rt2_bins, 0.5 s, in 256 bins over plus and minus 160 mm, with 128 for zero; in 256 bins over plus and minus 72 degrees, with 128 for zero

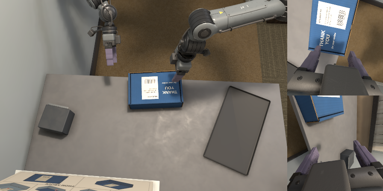R 600 -104 940, 72 39 -57, 51 27 82, 94. L 541 180 981, 14 -20 -97, -88 -48 -3, 74. Base. Camera 975 311 1903, -28 -20 -94, -45 89 -6

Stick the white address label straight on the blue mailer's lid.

0 128 128 128 128 128 128 1 112 165 141 128 128 128 1 128 128 128
